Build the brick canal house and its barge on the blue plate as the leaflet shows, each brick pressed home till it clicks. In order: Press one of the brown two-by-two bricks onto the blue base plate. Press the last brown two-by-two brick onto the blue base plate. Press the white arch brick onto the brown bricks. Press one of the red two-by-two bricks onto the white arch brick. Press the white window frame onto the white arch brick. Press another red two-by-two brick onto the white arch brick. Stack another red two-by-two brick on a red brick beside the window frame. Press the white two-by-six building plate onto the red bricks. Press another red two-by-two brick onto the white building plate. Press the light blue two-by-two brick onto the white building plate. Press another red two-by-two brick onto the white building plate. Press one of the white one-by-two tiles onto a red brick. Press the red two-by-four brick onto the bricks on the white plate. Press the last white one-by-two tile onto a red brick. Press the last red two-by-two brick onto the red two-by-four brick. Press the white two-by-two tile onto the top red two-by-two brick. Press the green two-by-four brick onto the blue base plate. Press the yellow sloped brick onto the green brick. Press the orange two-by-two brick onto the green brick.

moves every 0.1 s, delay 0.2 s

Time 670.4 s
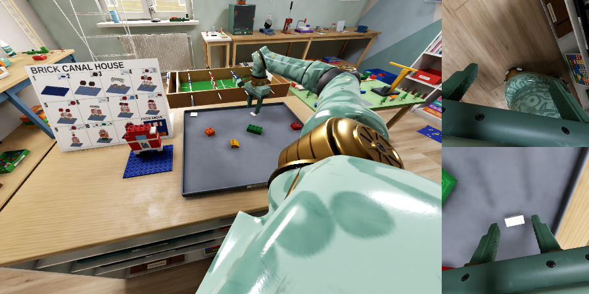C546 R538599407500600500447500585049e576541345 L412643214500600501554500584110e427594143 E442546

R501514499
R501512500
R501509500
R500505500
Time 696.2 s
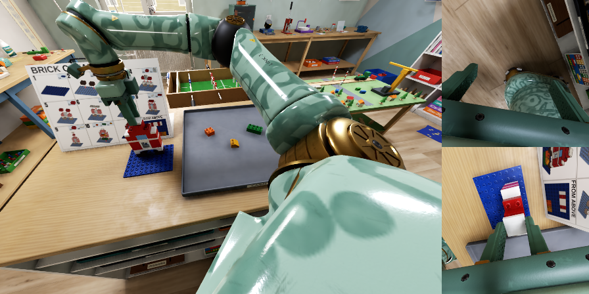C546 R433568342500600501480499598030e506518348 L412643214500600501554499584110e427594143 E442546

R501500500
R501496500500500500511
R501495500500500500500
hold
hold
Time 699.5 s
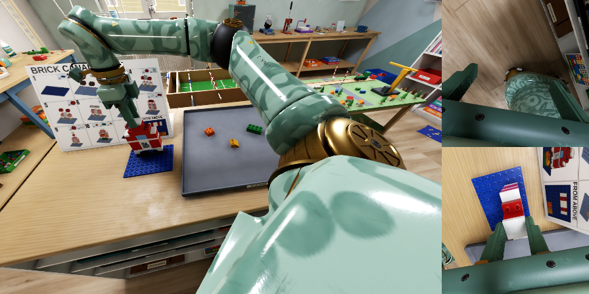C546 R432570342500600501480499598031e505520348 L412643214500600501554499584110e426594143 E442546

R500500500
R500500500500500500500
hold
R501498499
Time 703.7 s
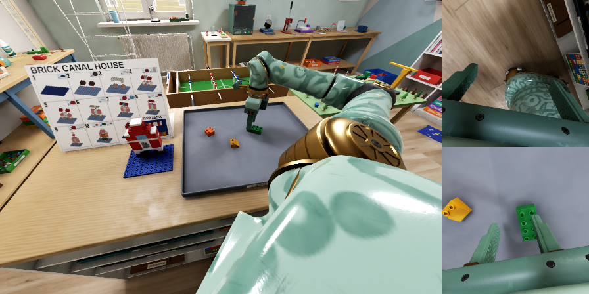C546 R532596374499600499540501592050e592546332 L412642214500600501554499584110e426594143 E442546

R501500500
hold
hold
hold
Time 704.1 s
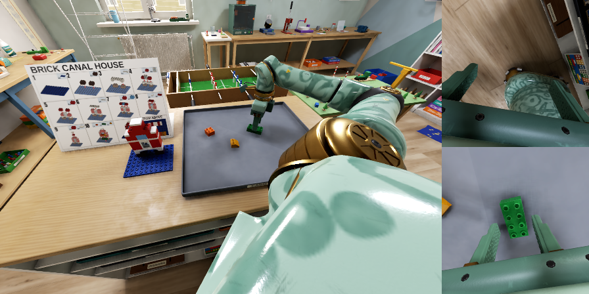C546 R537598375500600500541500591050e594547329 L412642214500600501554500584110e426594143 E442546

R499508500
R498515501
R498513501
R499506500500500500469
hold
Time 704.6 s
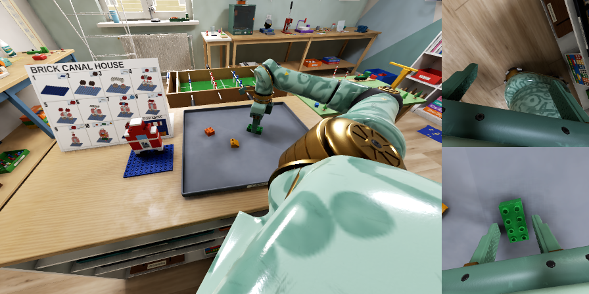C546 R536602375500600500541500591050e593548330 L412642214500600501554500584110e427594143 E442546

hold
hold
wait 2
R492489494
R482479486500498500500e494499505
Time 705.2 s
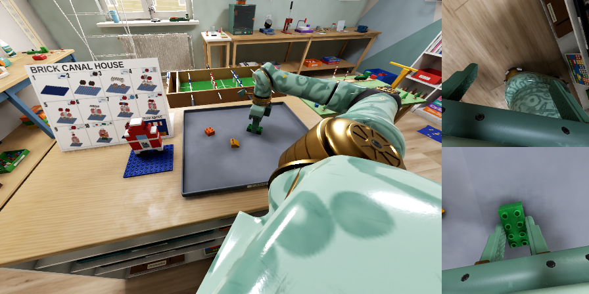C546 R536603375500600500541500591030e593548330 L412642214500600501554500584110e427594143 E442546

R467478475500494500500e489497512
R455484468499491500500e483494518
R449489464499489500500
R447491462500488500500
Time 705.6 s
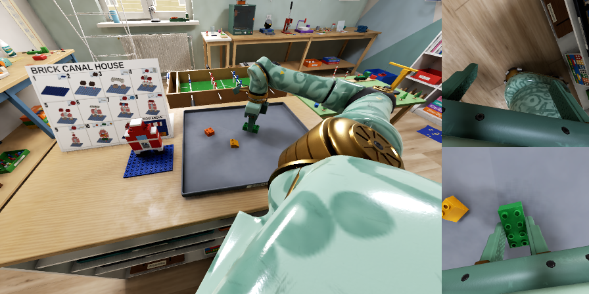C546 R526596368500600501536499593030e588547335 L412643214500600501553500585110e426594143 E442546

R448494461500488500500
R447496461499489501500
R446498462499488501500
R446499463500488501500
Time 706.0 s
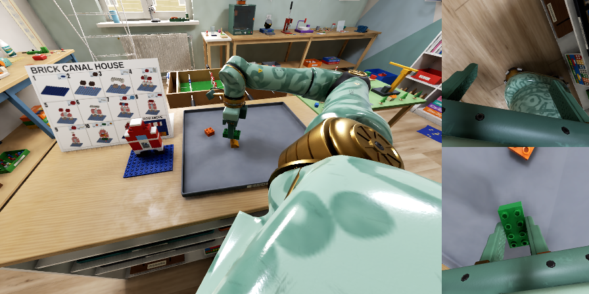C546 R504593352501600501520499598030e573539346 L412643214500600501554500584110e427594143 E442546

R446500463500488501500e440477520
R445502464500488501500
R444503466500488501500
R443505468499489501500
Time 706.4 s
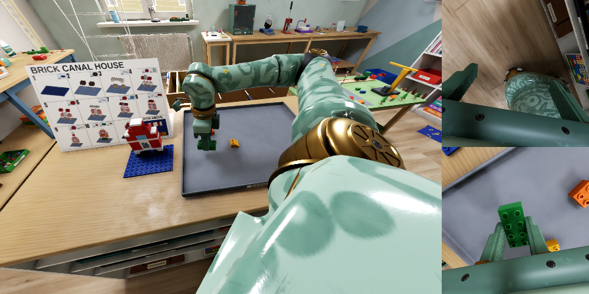C546 R481593336501600501502499600030e548530355 L412642214500600501554500584110e426594143 E442546

R441509474499489501500
R440512481499489501500
R450515492500492501500
R463515502
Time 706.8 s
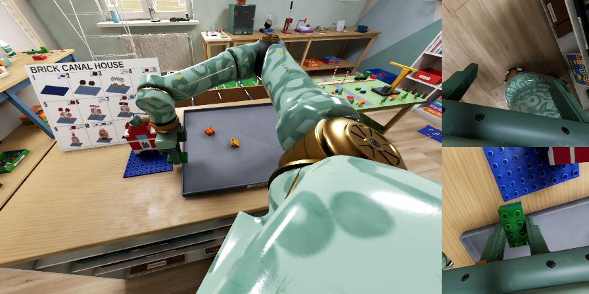C546 R461595325501600501488499599030e526527355 L412642214500600501554500584110e426594143 E442546

R479514505
R493511502
R499506500
hold
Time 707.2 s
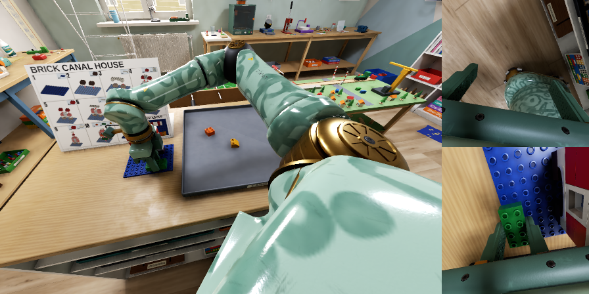C546 R444602324501600501481499598030e510530351 L412642214500600501554500584110e427594143 E442546

hold
R502502500499499500500
R503500500
R503500500
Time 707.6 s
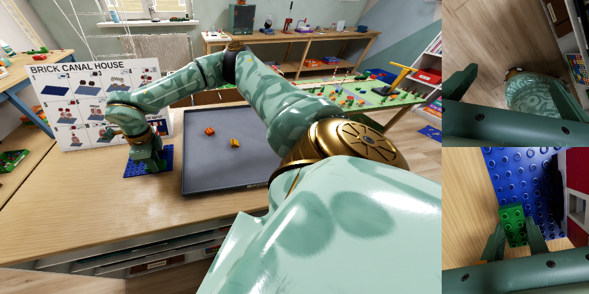C546 R444602324500600500480500598030e510530352 L412642214500600501554499584110e427594143 E442546

R503501500
hold
R500501501
R500505501
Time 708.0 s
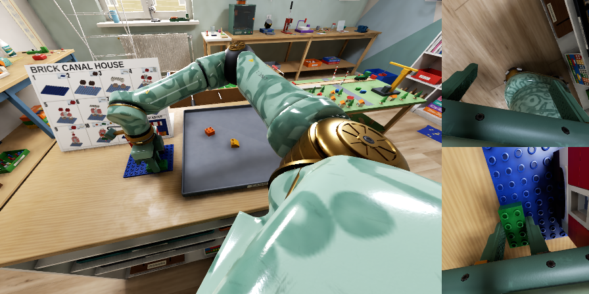C546 R445603324500600500480500598030e511531352 L412642214500600501554499584110e427594143 E442546

R500509500
R500512500
R500515500
hold
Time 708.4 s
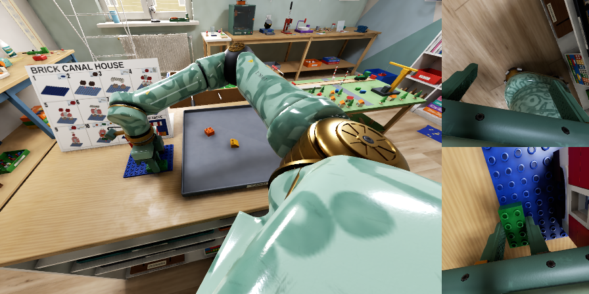C546 R445604324500600500480500598031e510531352 L412642214500600501554499584110e426594143 E442546

hold
R501507500
R501503500
R501502500
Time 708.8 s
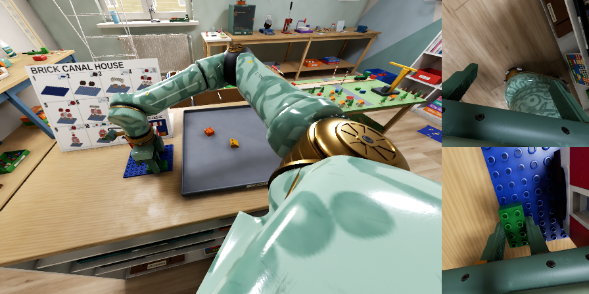C546 R445604324500600500480500598030e510531352 L412642214500600501554499584110e426594143 E442546

R500501500
hold
hold
R500501500500500500513
hold
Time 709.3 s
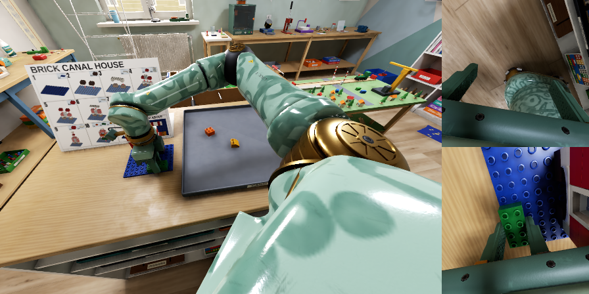C546 R445603324500600500480500598030e511531352 L412642214500600501554499584110e426594143 E442546

hold
hold
R501491499
R501476498
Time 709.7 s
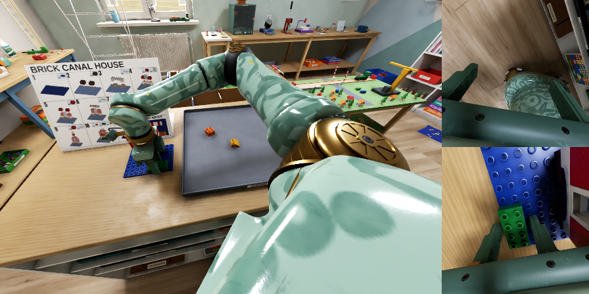C546 R445604324500600500480500598043e511531352 L412642214500600501554499584110e427594143 E442546

R514471500
R536480505500501500500
R553491513499502500506
R559497521499503500500
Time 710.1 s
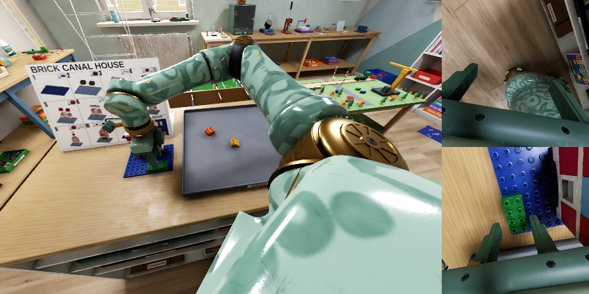C546 R452595325499600500481500598043e519527354 L412642214500600501554499584110e427594143 E442546

R558500527500503499500e566505503
R557502528500503499500e566508497
R558503529500503499500e565514491
R559504528500503499500
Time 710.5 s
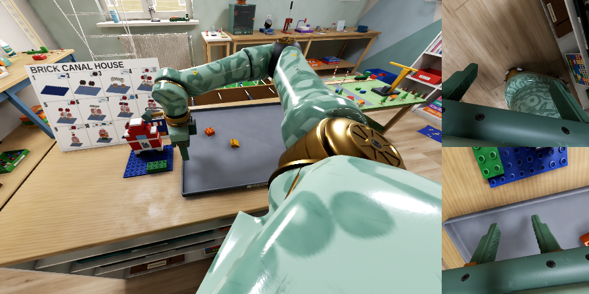C546 R475594335499600500485500599049e546530355 L412643214500600501553499585110e427594143 E442546

R559505528500503499500
R558506527500503499500
R553507524500502499500
R544509519500502499500e535520475
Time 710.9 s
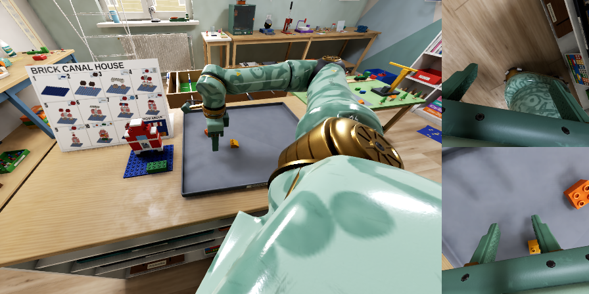C546 R496596346499600500488500599049e567537349 L412643214500600501553499584110e427594143 E442546

R530508513e521513483
R514504506e509506492
Re501500499
hold
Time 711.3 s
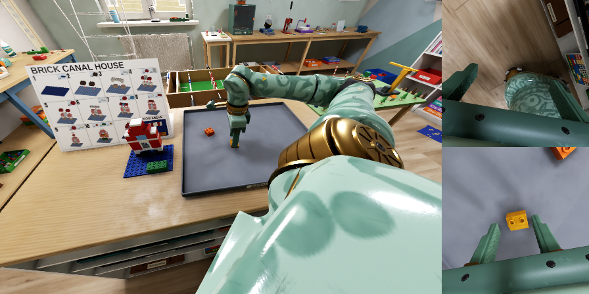C546 R512599353499600500491500600049e584546339 L412643214500600501554499584110e427594143 E442546

hold
hold
R500508501
R499516501
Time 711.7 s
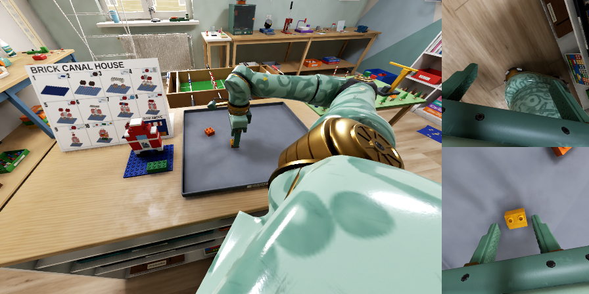C546 R512598353500600500491500600049e584545339 L412643214500600501554500584110e427594143 E442546

R499514501
R499507500500500500470
hold
hold
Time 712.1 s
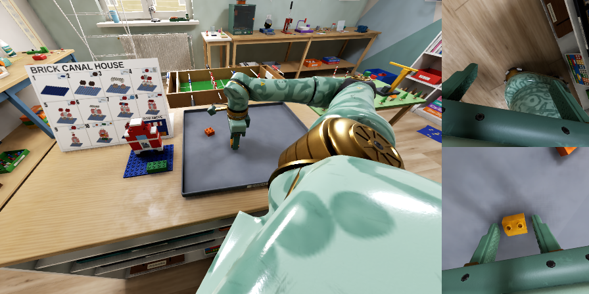C546 R512604353500600500491500600031e584545339 L412643214500600501554500584110e427594143 E442546

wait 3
R491494495
R480488489
R465486481500499500500
R455488474500498500500
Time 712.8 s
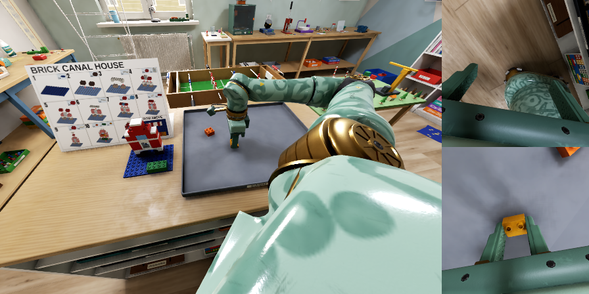C546 R509602352500600500491500600030e580543342 L412643214500600501554500584110e426594143 E442546

R450490470500497500500
R449492470500497500500e442472523
R448492470500497501500e437474516
R448492470500497501500e438478511
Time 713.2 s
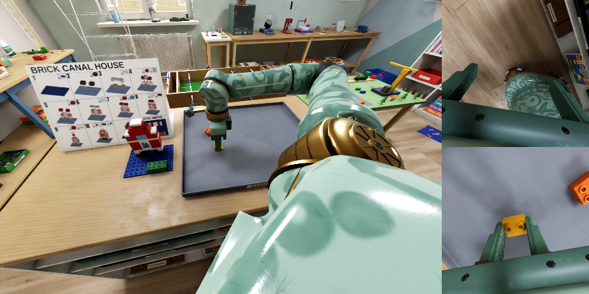C546 R491598341501600500488500599030e559534352 L412643214500600501554500584110e427594143 E442546

R448495469500497501500
R448495471500497501500
R446496474499497501500
R447498479499498501500
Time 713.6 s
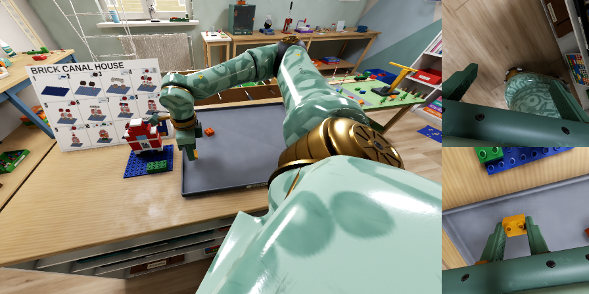C546 R472596330501600501484500599030e538527355 L412643214500600501553500584110e427594143 E442546

R458502494500498501500
R472505507
R486508509
R495509504
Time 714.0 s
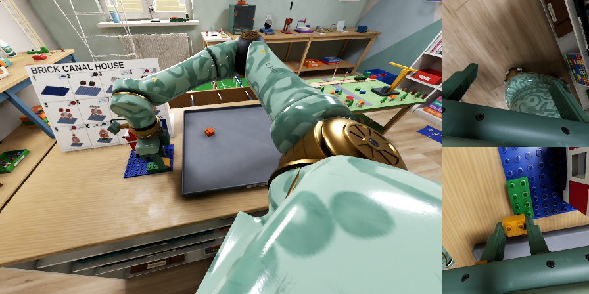C546 R450596323501600500480500598030e514526352 L412643214500600501554500584110e427594143 E442546

R500506501
hold
hold
R501501501
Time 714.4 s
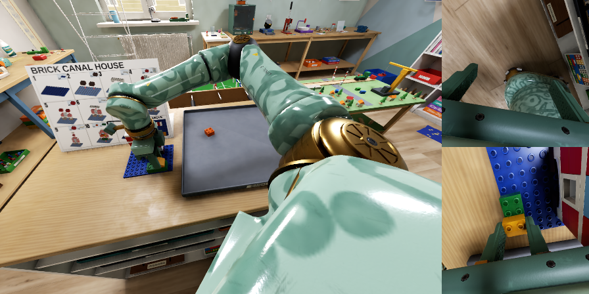C546 R447598324500600500480500598030e513527352 L412643214500600501554499584110e427594143 E442546

R502500502500500501500
R503500502
R504501501
R502501501
R500502501
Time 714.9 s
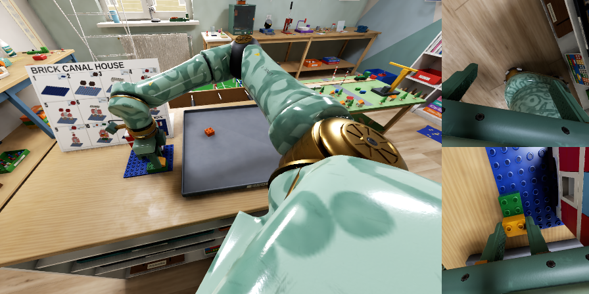C546 R448598324499600500480500598030e514527352 L412643214500600501554499584110e427594143 E442546

R500504501
R500506500
R500508500
R500508500
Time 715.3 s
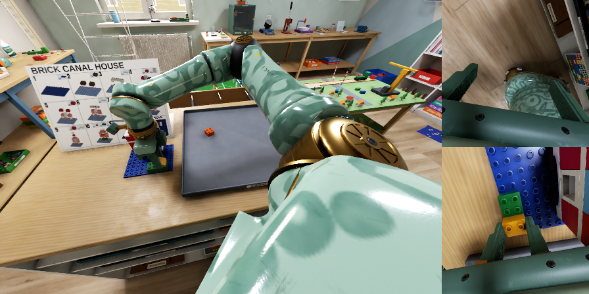C546 R448599325499600500480500598030e514528353 L412643214500600501554499584110e426594143 E442546

R500504500
R500500500500500500511
hold
hold
hold
